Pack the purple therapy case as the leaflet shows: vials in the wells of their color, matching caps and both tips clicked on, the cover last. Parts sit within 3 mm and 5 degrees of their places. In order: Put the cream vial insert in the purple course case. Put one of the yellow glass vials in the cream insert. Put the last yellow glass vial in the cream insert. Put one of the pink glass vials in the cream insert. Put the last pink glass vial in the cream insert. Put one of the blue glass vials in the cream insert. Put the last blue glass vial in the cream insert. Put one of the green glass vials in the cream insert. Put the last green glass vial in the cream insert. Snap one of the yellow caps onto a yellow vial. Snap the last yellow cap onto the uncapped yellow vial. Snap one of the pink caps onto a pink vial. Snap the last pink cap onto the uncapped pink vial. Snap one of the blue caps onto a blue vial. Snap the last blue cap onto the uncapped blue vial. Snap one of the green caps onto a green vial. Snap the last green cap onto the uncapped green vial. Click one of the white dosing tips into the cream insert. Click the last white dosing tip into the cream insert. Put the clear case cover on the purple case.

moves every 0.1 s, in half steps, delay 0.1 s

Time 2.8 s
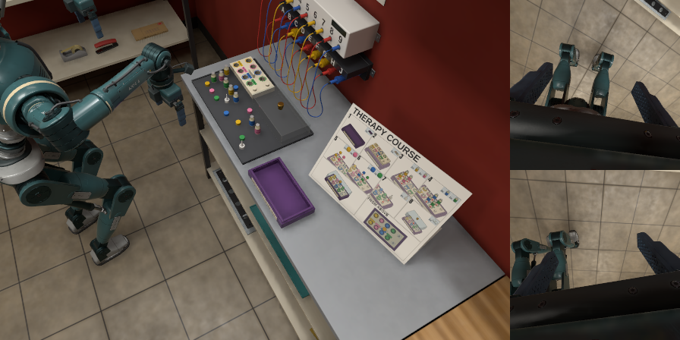C556 R434723455501600500570499428110e389672395 L359705534500600501569500428110e298662577

hold
L495504510500498500500
R498500498 L486512527500494500500
L477520546500488500500
R496500498 L470526560500484500500
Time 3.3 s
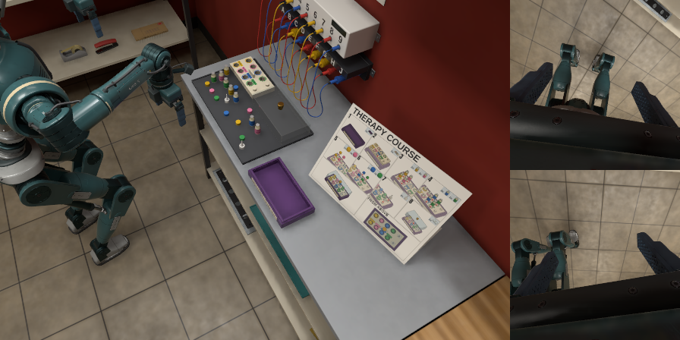C556 R434723455501600500570499428110e389672395 L357706538500600501571500430110e296663579

R496500496 L462530572500480500500
R496500494 L457534583500478500500e435522544
R496500496 L455536587500478502500e430524540
R494500496 L455536587500478502500e432528536
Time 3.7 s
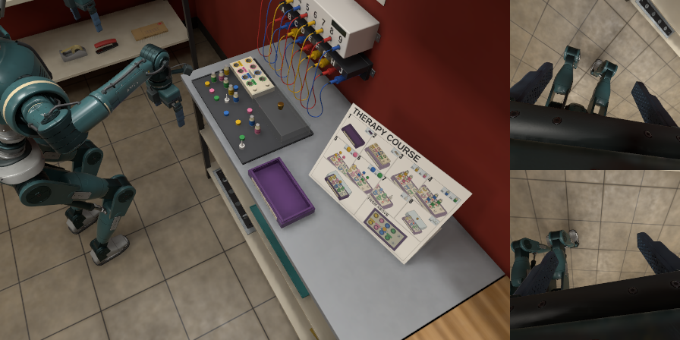C556 R433723454501600500570499428110e388672394 L349713554501600501581500441110e285667588

R494500496 L455538587502478500500e432532534
R496500494 L453536587502478500500e432532530
R496500494 L453536587500478502500e435534524
R496500496 L455538587500478502500e437534520
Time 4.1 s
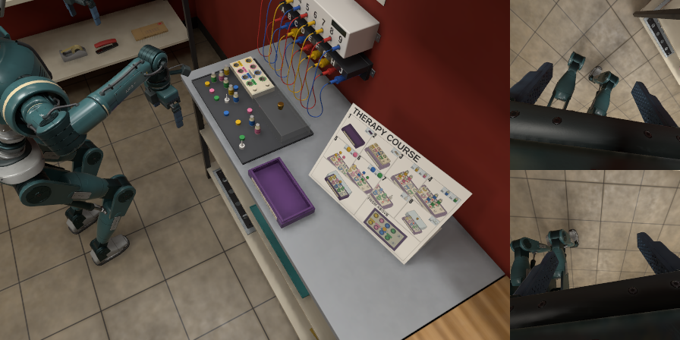C556 R432723453501600500569499428110e388673393 L340720572500600501589500455110e270674596

R494500496 L455538587500478500500e439534516
R494500494 L455536587502478500500
R496500494 L455536587502476502500
R496500496 L455536587500476502500
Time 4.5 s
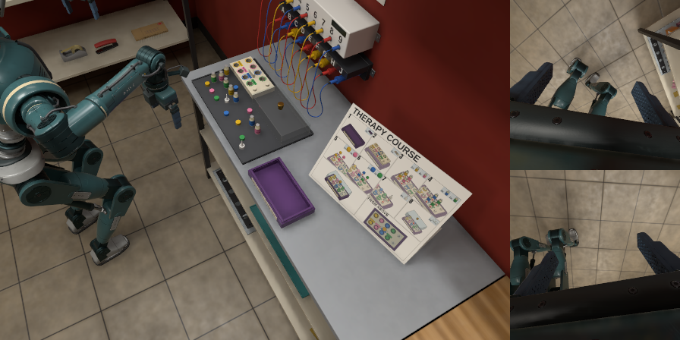C556 R431723452501600500569499428110e387673392 L330728591500600501596500470110e257681599

R496500496 L453536587500478500500
R496500496 L453536587502478500500
R496500496 L457534583502478500500e466520498
R496500496 L460532575500480502500
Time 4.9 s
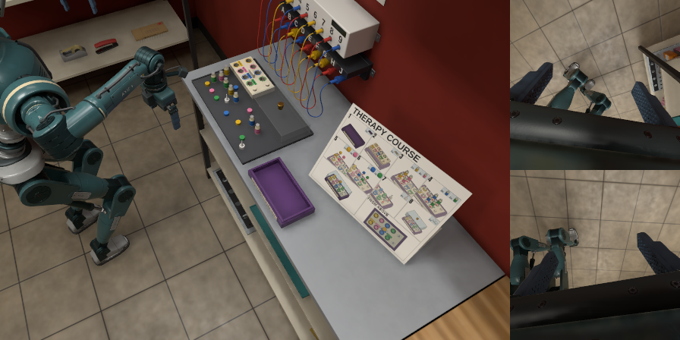C556 R430723451501600500569499428110e386674391 L321736609500600501599500487110e247689600

R496500496 L468526564500484502500
L473522550500488500500
R498500498 L484514531502492500500
R500500498
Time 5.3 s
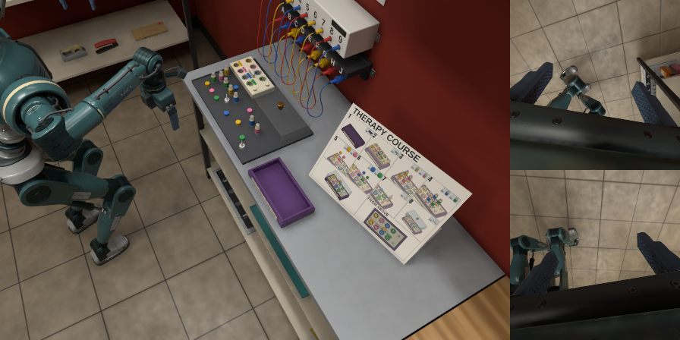C556 R429723451501600500569499428110e385674390 L314741622500600500600500498110e243692600

L500500502
hold
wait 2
B501498499
B502495499
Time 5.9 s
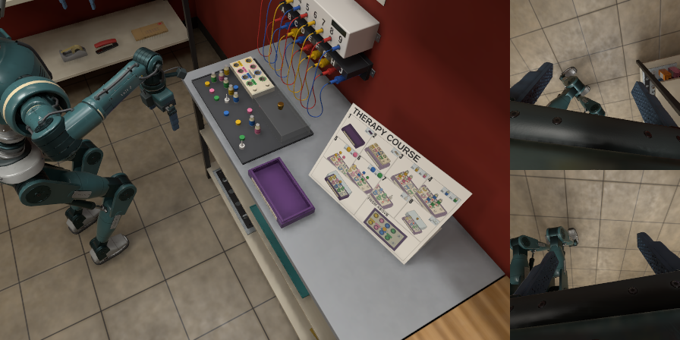C556 R429723451501600500569499428110e385674390 L314741623499600501600501499110e243692600

B503492498
B503490497
B504488496
B505486496
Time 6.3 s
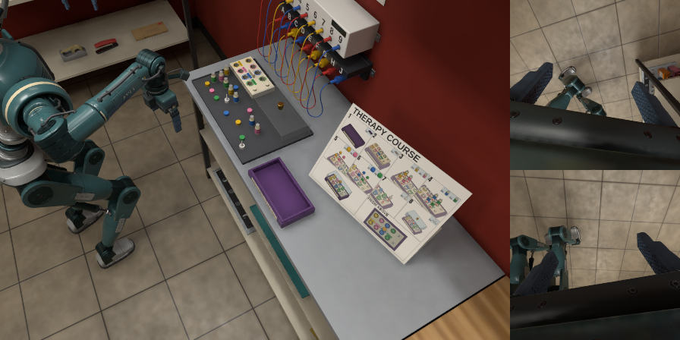C556 R432723449501600500569499428110e387674388 L318741621499600501600501498110e246692599

B506484496
B507481495
B508479494
B509477493
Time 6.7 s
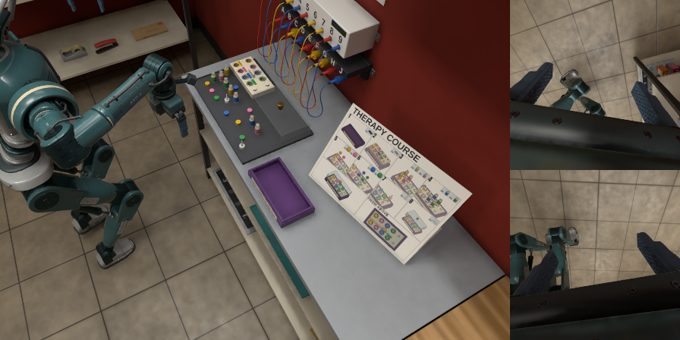C556 R438723444501600500568499427110e393674384 L326741618499600501600501497110e254692596

B509475493
B509473493
B510472492
B511470491
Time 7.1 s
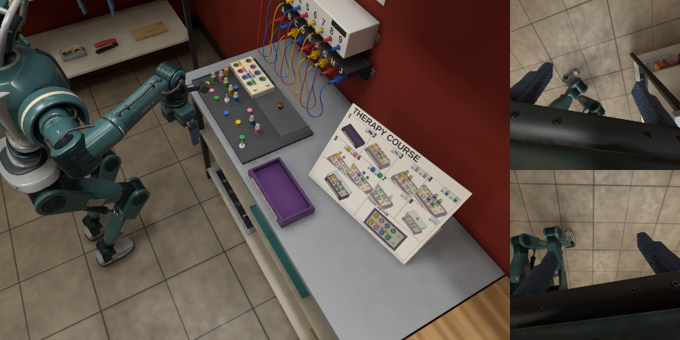C556 R447723436501600500567499425110e401674377 L339741612499600501600501495110e266692592

B512468491
B512466491
B512465490
B513464490
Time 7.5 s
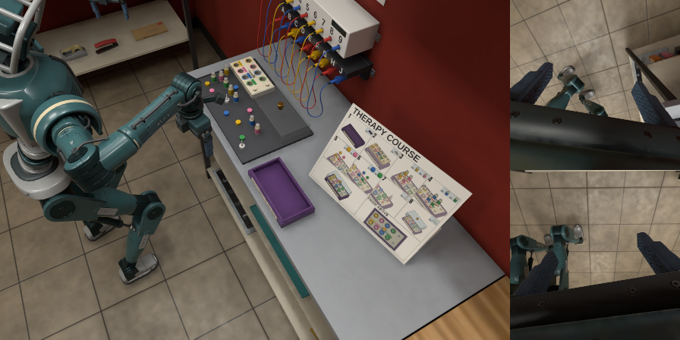C556 R459723425501600500565499424110e411674368 L355741605499600501600501492110e282692586

B514463489
B514462489
B514461489
B514460489
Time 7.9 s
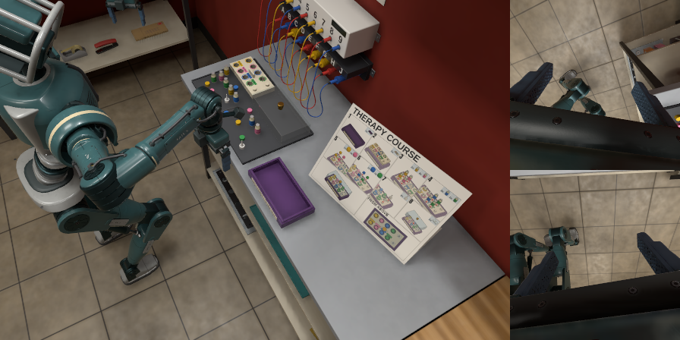C556 R472723413501600500562499422110e422674357 L374741595499600501599501489110e301692579

B514459489
B514459488
B515459488
B515459488
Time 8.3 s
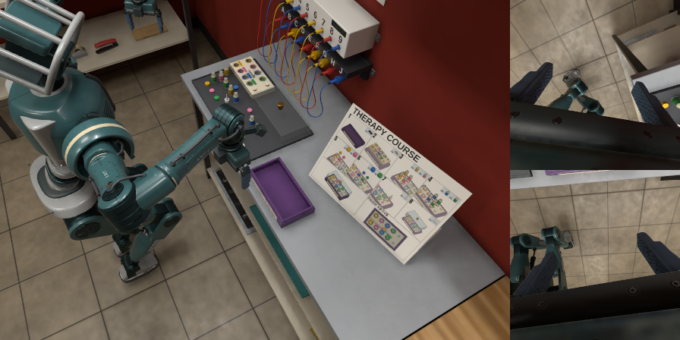C556 R486723398501600500559499420110e434674344 L394741584499600501599501486110e320692570

B515458488
B515458488
B515458489
B515459489
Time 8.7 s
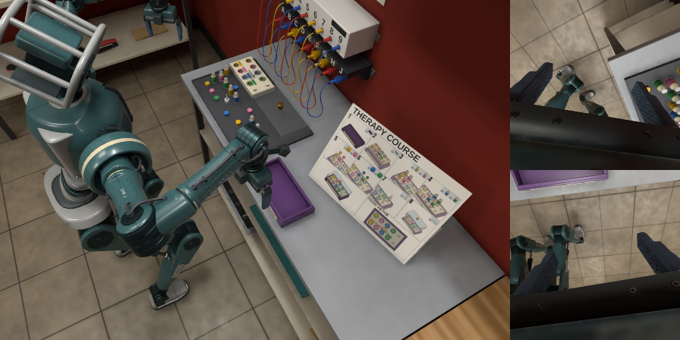C556 R500723383501600500557499418110e446674330 L415741572499600501598501482110e340692561

B515460489
B514460488
B514461489
B513462489
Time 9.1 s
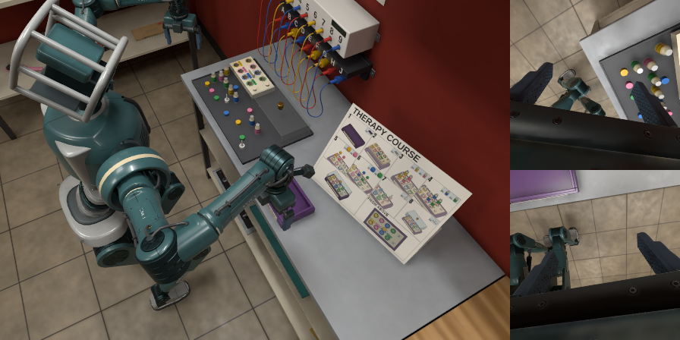C556 R513723368501600500554499416110e458674317 L434741559499600501598501479110e360692551

B513463490
B513464490
B513465490
B512466490
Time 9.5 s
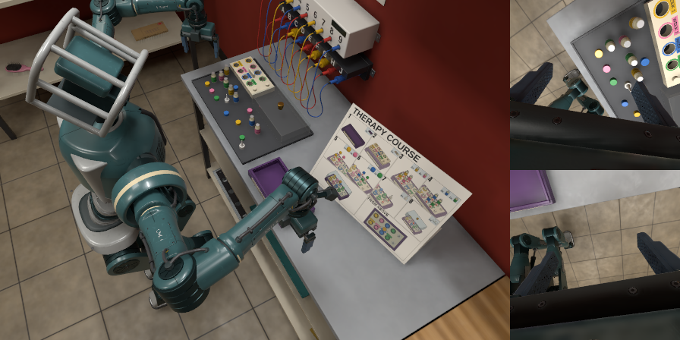C556 R524723353501600500551499414110e468674304 L452741547500600501597501476110e377692541

B511468491
B511470492
B511472492
B510473492
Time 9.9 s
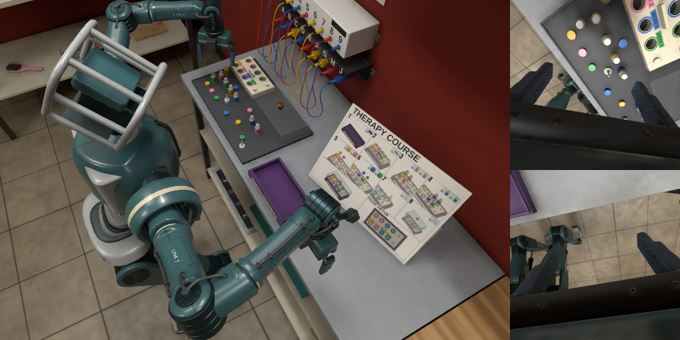C556 R534723341501600500549499413110e476674293 L467741536500600501596501473110e392692533

B509475493
B508477494
B507479494
B507482494
